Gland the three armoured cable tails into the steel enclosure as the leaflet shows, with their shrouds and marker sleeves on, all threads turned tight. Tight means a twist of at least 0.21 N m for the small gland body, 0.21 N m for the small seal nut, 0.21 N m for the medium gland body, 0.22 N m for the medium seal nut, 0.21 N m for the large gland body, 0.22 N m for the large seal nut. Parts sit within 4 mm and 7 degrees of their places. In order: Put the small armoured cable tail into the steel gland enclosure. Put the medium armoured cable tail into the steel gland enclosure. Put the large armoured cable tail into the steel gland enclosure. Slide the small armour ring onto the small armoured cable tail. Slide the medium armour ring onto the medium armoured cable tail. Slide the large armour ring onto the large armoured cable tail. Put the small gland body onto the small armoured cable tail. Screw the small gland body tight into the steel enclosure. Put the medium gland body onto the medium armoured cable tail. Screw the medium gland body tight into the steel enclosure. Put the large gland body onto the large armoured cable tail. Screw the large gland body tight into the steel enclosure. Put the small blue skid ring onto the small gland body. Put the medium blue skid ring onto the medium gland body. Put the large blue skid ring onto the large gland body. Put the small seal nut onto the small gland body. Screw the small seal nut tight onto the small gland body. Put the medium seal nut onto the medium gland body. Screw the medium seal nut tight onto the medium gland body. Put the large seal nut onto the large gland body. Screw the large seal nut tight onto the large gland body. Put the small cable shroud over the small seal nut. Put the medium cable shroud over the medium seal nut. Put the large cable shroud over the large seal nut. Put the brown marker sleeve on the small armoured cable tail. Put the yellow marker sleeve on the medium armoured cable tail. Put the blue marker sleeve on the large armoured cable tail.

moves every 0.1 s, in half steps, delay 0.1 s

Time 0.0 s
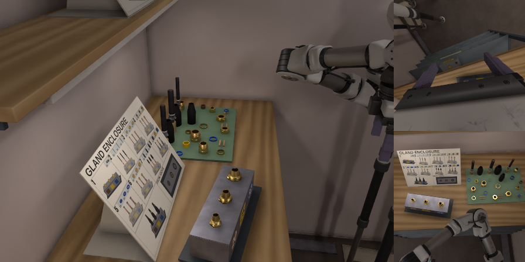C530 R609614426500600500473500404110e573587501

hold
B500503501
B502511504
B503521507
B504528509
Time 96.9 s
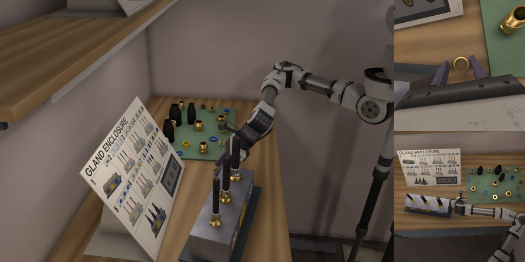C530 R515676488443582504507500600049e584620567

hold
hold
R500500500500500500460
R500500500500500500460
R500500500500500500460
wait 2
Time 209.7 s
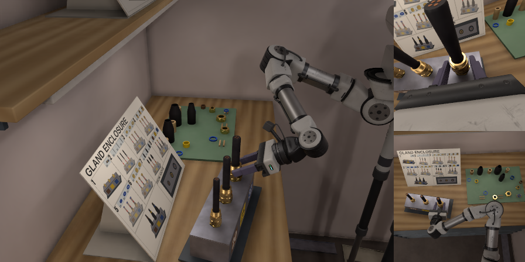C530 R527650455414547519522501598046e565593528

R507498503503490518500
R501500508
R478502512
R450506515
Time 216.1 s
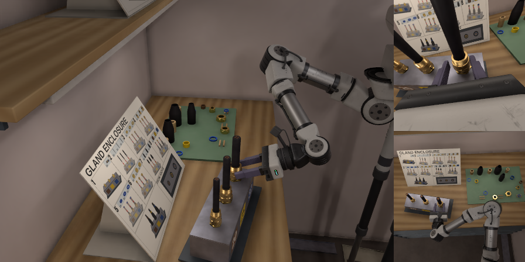C530 R527651454409538515516500599047e565592525

R502498498
R503500506
R501500514
R477502518
R450506515
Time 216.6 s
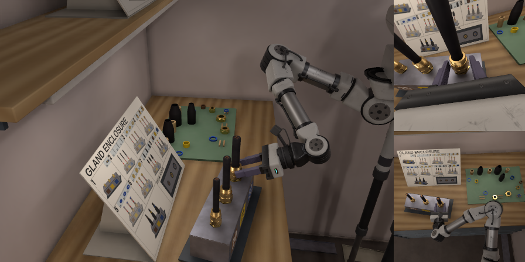C530 R527651455408538514515500599047e565592527

R434510516
R435510514
R458506502e499500496
R486502488
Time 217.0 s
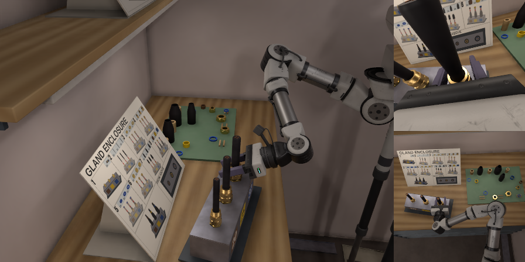C530 R515652457408538514516501599046e566593531

R521496482
R550494485
R564492484
R563492486
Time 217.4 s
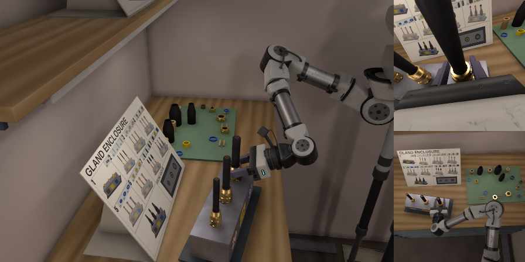C530 R521652455409538515516500599047e565593528

R538494499
R512498512
R487502517
R470504512
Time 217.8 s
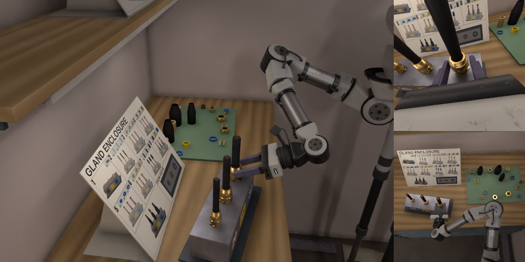C530 R527651455408538514515501599047e565593527

R461506511e504498511
R461506511e503496508
R459506512e503500508
R463506509e501504508
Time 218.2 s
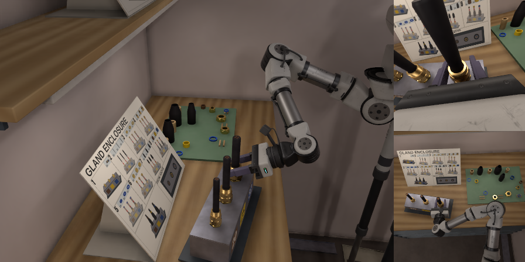C530 R520651456408538514515501599047e566592530

R473506499e497504494
R489502486
R511500484
R528496489
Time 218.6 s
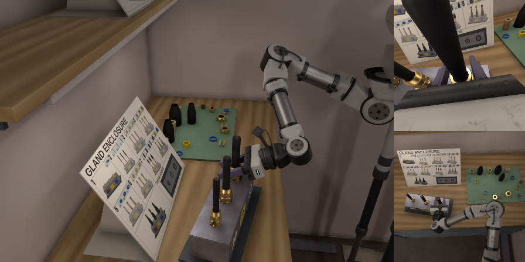C530 R515652456409538515516500599047e565593529

R537494489
R539494489
R539494489
R539494491
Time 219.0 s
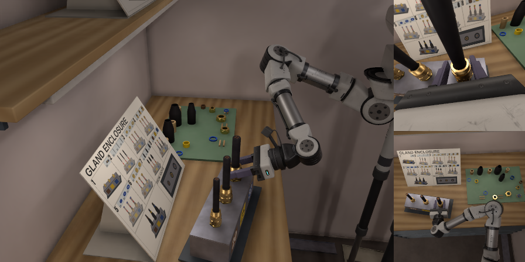C530 R523651454409538515516500599047e565593527

R527498501
R512500512
R489500516
R472502511
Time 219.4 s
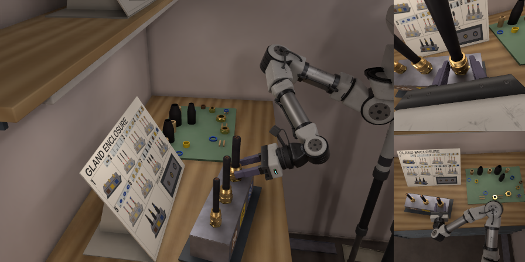C530 R527651455408537514515501599047e565593527

R463506511e505496507
R457506512
R459506512
R463506509
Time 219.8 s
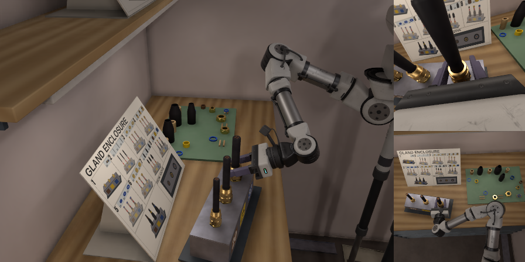C530 R519651456408538514515501599047e566592529

R475504498
R489502486
R511498484
R528496489
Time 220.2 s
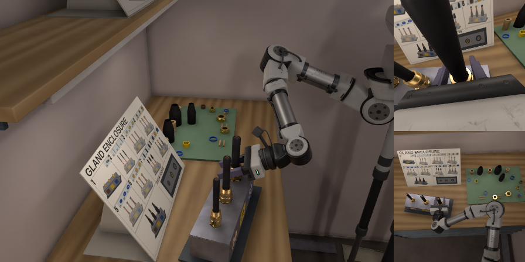C530 R515652456409538515516500599047e565593529

R539494489
R539494489
R539494489
R539496489e497494484
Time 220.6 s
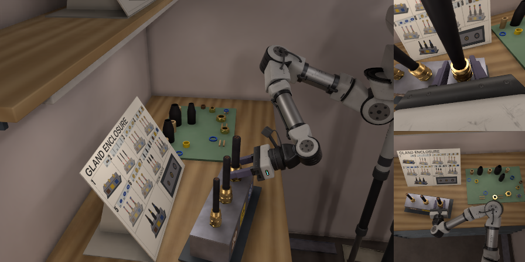C530 R522651455409538515516500599048e565593527

R526498499
R512500510
R491500516
R472502513
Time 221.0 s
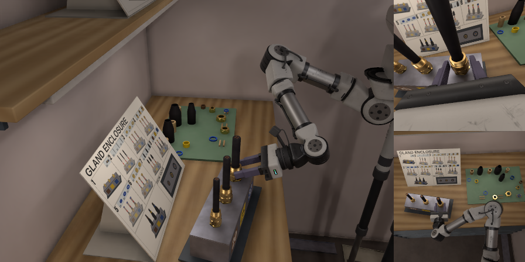C530 R527651455408538514515500599048e565592527

R464506513
R459506512
R459506512
R461504511
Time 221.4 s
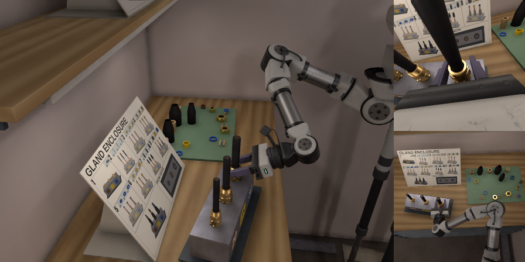C530 R520652456408538514515501599047e566593530

R473504499
R488502488
R511500484
R528496489e497494486
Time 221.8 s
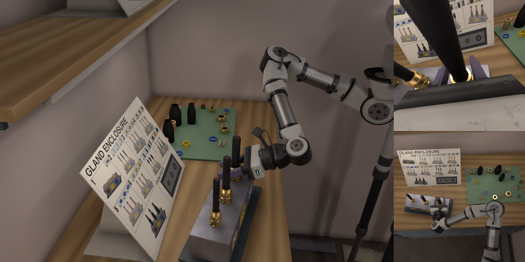C530 R515652456409538515516500599047e565594529

R537494489e499490486
R543496490
R545500488
R541496490
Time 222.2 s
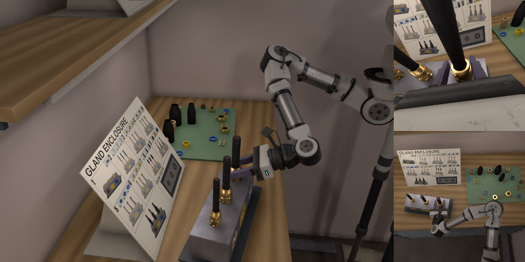C530 R522651455408537515516500599047e565593527

R529498501
R514502512
R491504516
R472502511
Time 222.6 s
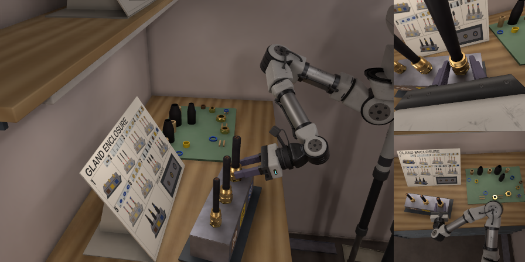C530 R527651455408538514515500599047e565593527

R459504512
R456506514
R460506514
R463504509
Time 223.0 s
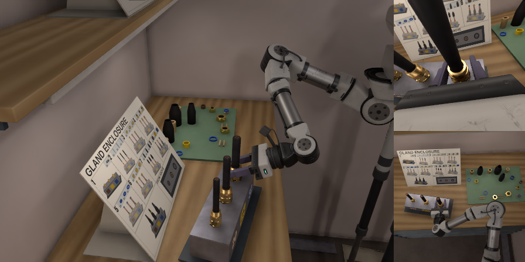C530 R520652456408538514515501599047e566593530

R473502499e499498492
R488500488
R511498484
R526496489
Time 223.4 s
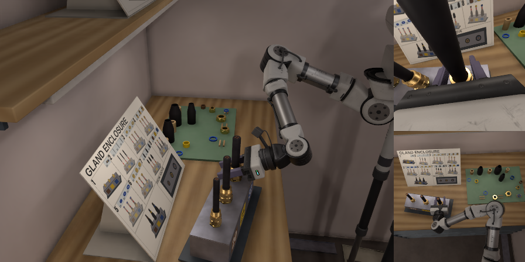C530 R515652456409538515516500599046e565593529

R523498492
hold
R507502495
hold
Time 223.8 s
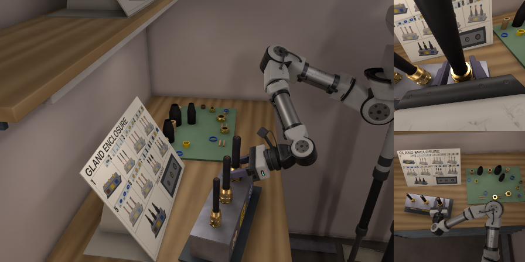C530 R519652455408537515516500599047e565593528

R505498495
R517498493
R531496490
R539496489
